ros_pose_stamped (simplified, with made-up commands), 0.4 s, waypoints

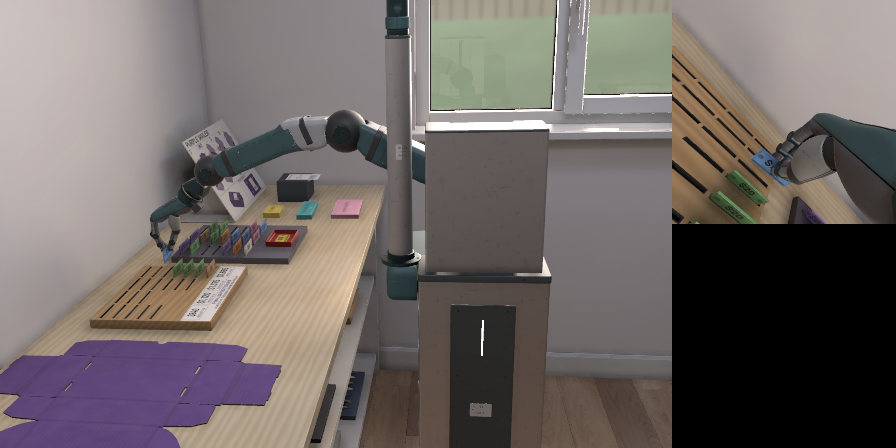R 115 778 94, 8 9 -99, -2 100 9, 0, tips 14 40 125, 23 54 126, 6 55 125. Base. Camera -1541 95 698, 94 14 -31, 13 -99 -4
pose: {position: {x: 0.1145, y: 0.7779, z: 0.0939}, orientation: {x: -0.007, y: 0.998, z: 0.047, w: 0.043}}
gripper: {position: 0.0000}
thumb: {thumb_x: 0.0143, thumb_y: 0.0403, thumb_z: 0.1248}
index: {index_x: 0.0234, index_y: 0.0543, index_z: 0.1256}
middle: {middle_x: 0.0065, middle_y: 0.0546, middle_z: 0.1254}
base: {forward: 0.0000, left: 0.0000, turn_left: 0.000}

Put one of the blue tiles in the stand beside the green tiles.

pose: {position: {x: 0.1114, y: 0.7769, z: 0.0806}, orientation: {x: 0.000, y: 0.998, z: 0.053, w: 0.036}}
thumb: {thumb_x: 0.0147, thumb_y: 0.0476, thumb_z: 0.1226}
index: {index_x: 0.0229, index_y: 0.0513, index_z: 0.1242}
middle: {middle_x: 0.0060, middle_y: 0.0513, middle_z: 0.1238}
base: {forward: 0.0003, left: 0.0000, turn_left: 0.000}
